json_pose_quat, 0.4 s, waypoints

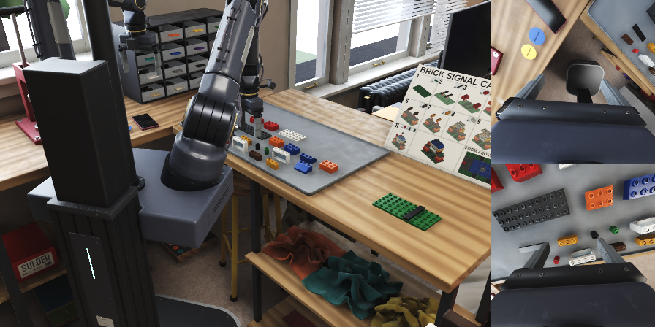R 492 -170 65, 0 0 -100, -68 -73 1, 93. L 433 187 268, 0 0 -100, 0 -100 0, 110. Base. Camera -863 -586 700, 84 27 -48, 29 -96 -3
{"right": {"position": [0.492, -0.170, 0.065], "rotation": [0.003, 0.931, -0.364, -0.001], "gripper": 0.093}, "left": {"position": [0.433, 0.187, 0.268], "rotation": [0.000, -1.000, 0.000, 0.001], "gripper": 0.110}, "base": [0.000, 0.000, 0.000]}

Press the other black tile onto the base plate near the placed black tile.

{"right": {"position": [0.544, -0.076, 0.045], "rotation": [0.002, 0.953, -0.304, 0.001]}}
